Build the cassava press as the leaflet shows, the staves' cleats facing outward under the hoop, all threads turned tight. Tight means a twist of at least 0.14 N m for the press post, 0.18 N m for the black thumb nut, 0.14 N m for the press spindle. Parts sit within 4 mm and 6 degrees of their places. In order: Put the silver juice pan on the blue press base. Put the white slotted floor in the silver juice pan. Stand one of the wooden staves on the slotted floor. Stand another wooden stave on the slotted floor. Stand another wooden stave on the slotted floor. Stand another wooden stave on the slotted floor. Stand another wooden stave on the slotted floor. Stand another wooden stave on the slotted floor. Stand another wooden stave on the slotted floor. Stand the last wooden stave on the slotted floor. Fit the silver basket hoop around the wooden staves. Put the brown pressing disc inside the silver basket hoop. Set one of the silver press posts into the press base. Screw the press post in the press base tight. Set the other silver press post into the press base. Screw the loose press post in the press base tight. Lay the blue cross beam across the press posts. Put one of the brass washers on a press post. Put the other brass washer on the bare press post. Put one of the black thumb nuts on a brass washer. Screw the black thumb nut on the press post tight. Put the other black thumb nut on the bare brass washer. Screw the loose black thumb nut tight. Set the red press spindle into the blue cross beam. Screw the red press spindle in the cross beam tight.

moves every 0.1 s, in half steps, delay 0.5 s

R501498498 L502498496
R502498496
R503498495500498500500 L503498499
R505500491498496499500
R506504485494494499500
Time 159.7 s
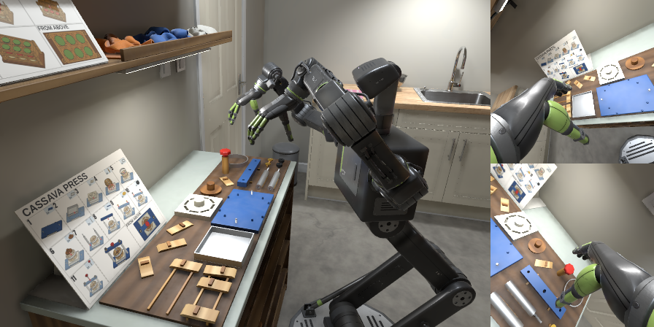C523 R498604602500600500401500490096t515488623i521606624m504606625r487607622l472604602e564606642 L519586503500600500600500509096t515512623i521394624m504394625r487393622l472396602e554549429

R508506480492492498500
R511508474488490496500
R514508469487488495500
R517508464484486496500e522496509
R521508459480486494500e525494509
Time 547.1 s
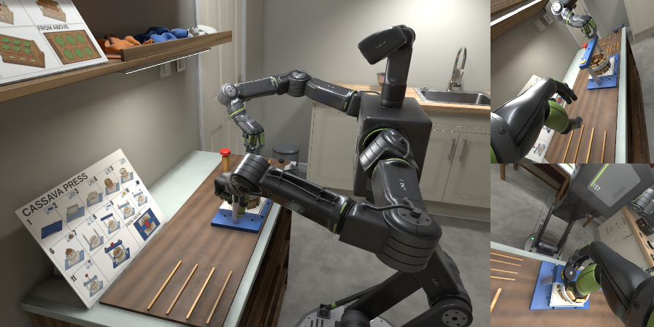C523 R507618558501600500579500438021t513525624i524561625m506560625r490540559l479541554e551563604 L495612448491597524534526410035t515478624i524428625m506428625r490460566l479461560e569583376

R507496504497596501500t506513497m499491496r499501499e553438510
R508496502499580502500e537428490
R506496501500572500500e523414469
R507496499500566500500
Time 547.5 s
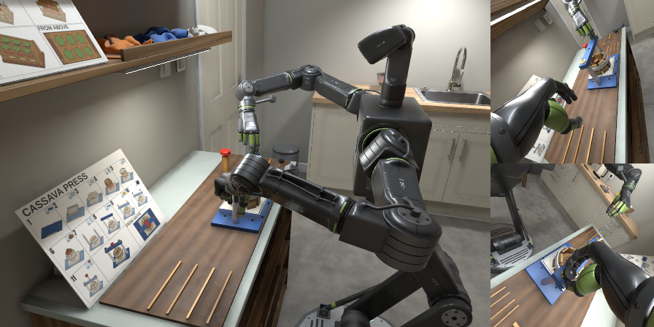C523 R506618558501600500505500400021t513525624i524562626m507560626r490541557l478542551e566560619 L494612448491597524534526410035t515478624i524428625m506428625r490460566l479461560e569582376

R507496499500556500500
R509496500500546500500e502430440
R509496500500542500500e500460462
R509496500500542500500t506512497i498489497r500501500e497484480
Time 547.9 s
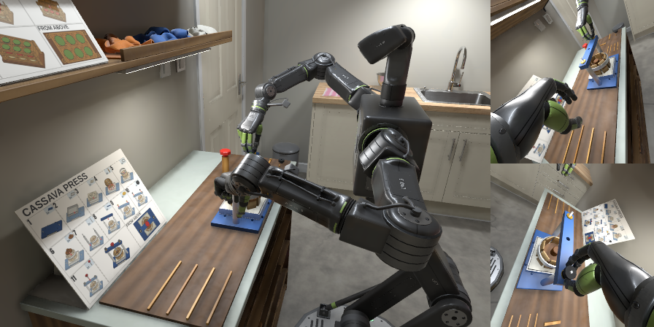C523 R506618559501600500434500425021t514526624i524563626m506561626r490542556l478542551e578543620 L495612448491597524534526410035t515478624i524428625m506428625r490460566l479461560e569582376

R509496500499548497500e491502495
R510498498501564498500e479524509
R508498497500580500500e463540510
R507498499500594500500e444546495
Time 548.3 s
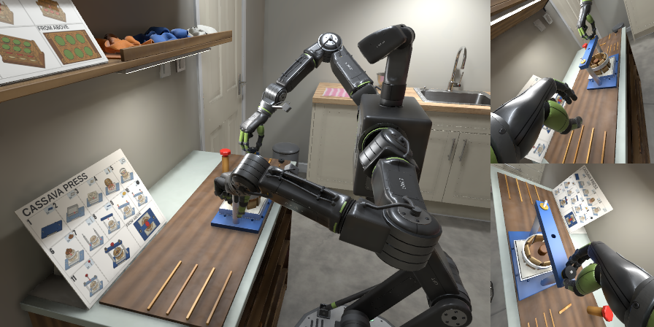C523 R506618559501600500411501453021t514526624i524563626m506561626r490542556l478542551e579529610 L494612448491597524534526410035t515478624i524428625m506428625r490460566l479461560e569582376

R507498499501604498500
R505498498501586498500t501506499i499494498m500496498
R505498496502544501500t499500500i500499500m500501500
R504498497500510500500t499498500i500502500m500503500
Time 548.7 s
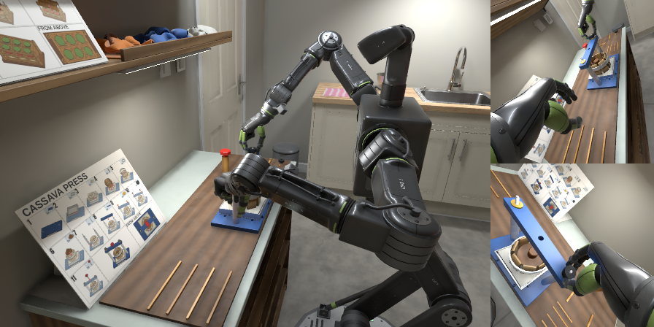C523 R506618559501600500401501490021t515527624i524564626m506561626r490543556l478542551e577530609 L494612448491597524534526410035t515478624i524428625m506428625r490460566l479461560e569583376

R504498500500496500500t500496500i500504500m500504500
R504498500501480498500t500493500i500509499m500511500r500499502l500499501
R503498499501458498500t500496500i499509499m500511500r500500504l500500503
R502498501500434500500t500499500i500505499r500499504l500499503
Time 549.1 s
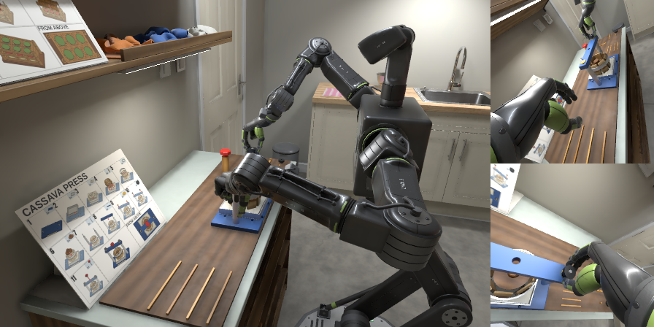C523 R506618560501600499416501555021t517526624i524564626m506560625r490543556l478542551e566534604 L495612448491597524534526410035t515478624i524428625m506428625r490460566l479461560e569583376

R504500502499414502500i500500499m500501500r500497504l501498506e549530566
R504498502499406502500i500498500r500497504
R502496501501414503500r500498504l500500503
R502496501499426502500r500500502l500500502
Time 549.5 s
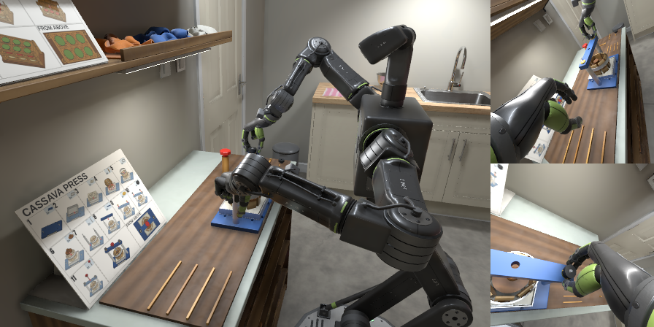C523 R507618559501600500416501554030t515522624i524569626m506566626r490543556l478542551e566534604 L495612448491597524534526410035t515478624i524428625m506428625r490460566l479461560e569583376

R501498498499430502500r500500502
R500498500499432502500e508560536
R502498501499432502500r500501502e499580536
R504498505499432502500
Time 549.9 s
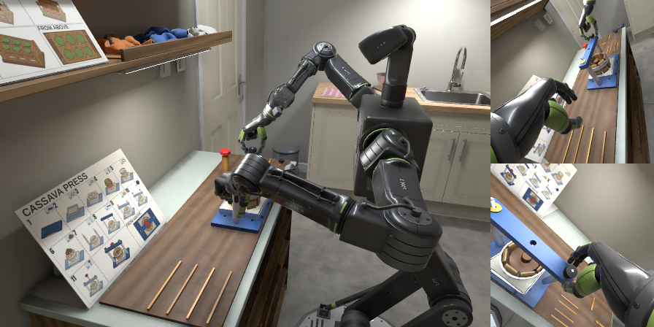C523 R507618559501600500400501500037t515521624i524573625m506573626r490540562l478539557e575540616 L495612448491597524534526410035t515478624i524428625m506428625r490460566l479461560e568582376

R504498505502428501500
R504498502502420501500
R504500497500414500500
R504500497500404500500
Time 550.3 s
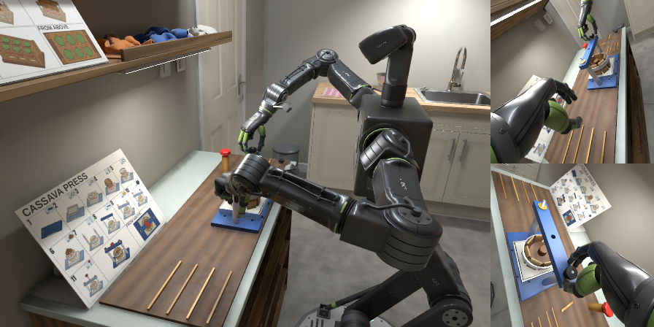C523 R506618558501600500417501444036t515521624i524572625m506572626r490539565l478539559e579553625 L495612448491597524534526410035t515478624i524428625m506428625r490460566l479461560e568582376

R503500499501392503500e428526453
R503500499499386502500
R503498499500384500500
R504498500502384501500e423504419
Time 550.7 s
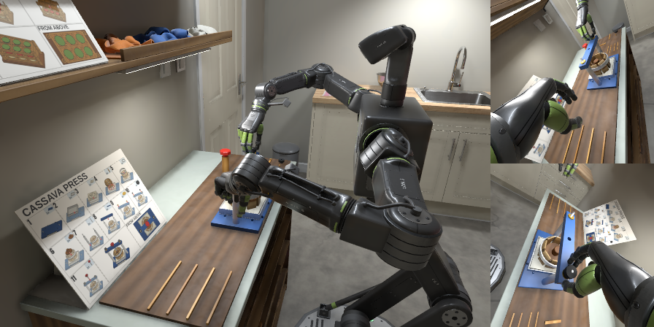C523 R507618559501600500452501412036t515521624i524572625m506572626r490540566l478539559e575562626 L495612448491597524534526410035t515478624i524428625m506428625r490460566l479461560e569582376

R504500502504384502500t500503500i500497500m500496500
R504500502504384502500t499500500i500495500m500494500e443488416
R504500502504386502500i500495500e455460418
R503496504504422502500i500495500m500494500e477456445
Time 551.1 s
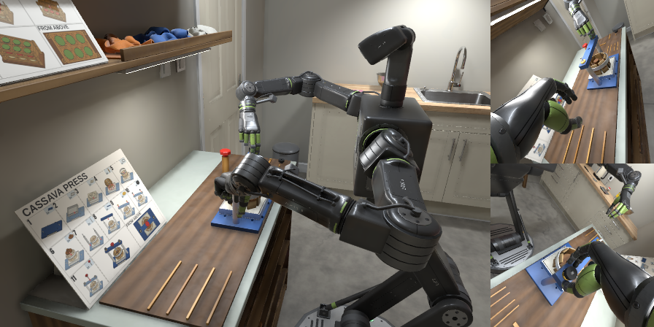C523 R507618558501600499526499404036t515521624i524572625m506572626r490540566l478539559e562569618 L495612448491597524534526410035t515478624i524428625m506428625r490460566l479461560e569583376

Ri500495500m500494500
Ri500495500m500494499
Ri500495500m500494499
Ri500495500m500494500
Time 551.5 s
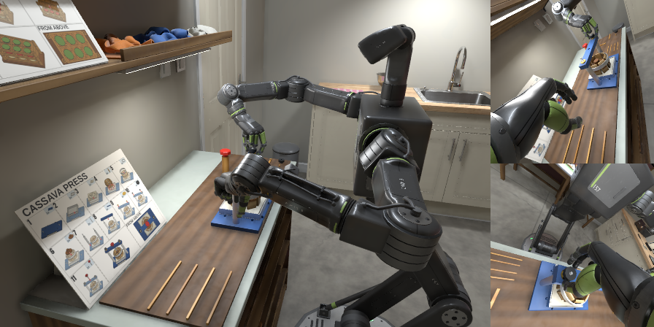C523 R507618558501600498590498457032t516522624i524570625m506569626r490540566l478539559e548569601 L495612448491597524534526410035t515478624i524428625m506428625r490460566l479461560e569582376

Ri500495500m501500500
Rt501505499i500498499m500499499
Rt501511498i499496498m500496497r500500498l501500499
Rt501512498i499495498r500500497l501500497
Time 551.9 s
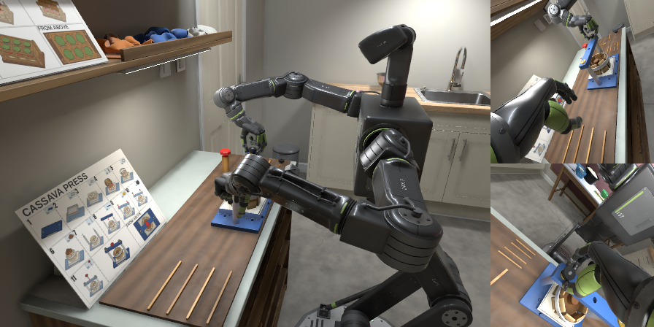C523 R507618558501600499599499490027t515521624i524563625m506562626r490540566l478539559e545564595 L495612448491597524534526410035t515478624i524428625m506428625r490460566l479461560e569582376

Rt501510499m500495498
Rr500500497
Rr500500497l501500498
R504498502l501501498
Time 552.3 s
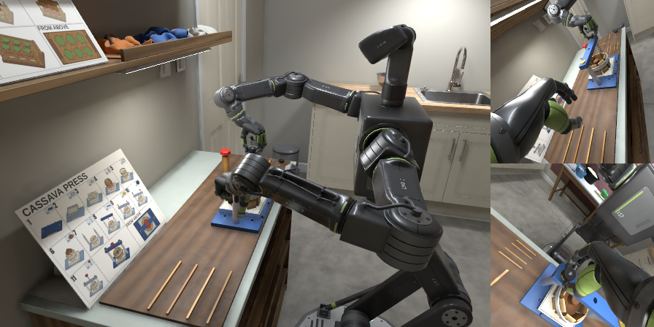C523 R507618558501600500599499490024t515521624i524560626m506560626r490540566l478539559e545564594 L495612448491597524534526410035t515478624i524428625m506428625r490460566l479461560e569582376

R504498502500502500500t502511498i498493498m499494498r500500497l500501498
R504498502500522500500t502519495i498490496m499491496l500500498
R502498501500550500500t503524492i498487495m499488494r500501497l500500498
R502498501500580500500t503525492i498487495l500501498e525500543
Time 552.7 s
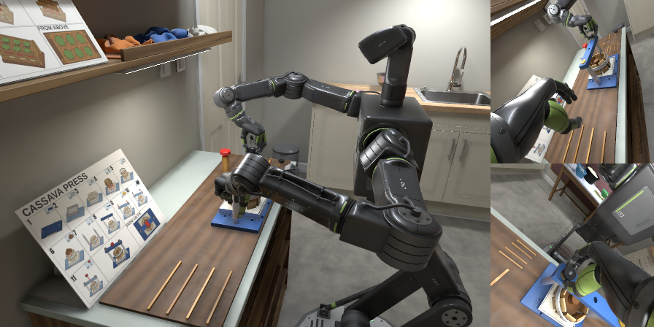C523 R507618558501600500599499490022t514523624i524561626m506560625r490540563l479539556e545564594 L495612448491597524534526410035t515478624i524428625m506428625r490460566l479461560e569582376

R503498504500602500500t504528491i497484494m500486494r500501498
R503498504498614499500t504531489i497483493m500484493r500501498l500501499e554492574
R503498504498618499500l500501499
R503498506498616499500i497483494r499501499e579486578
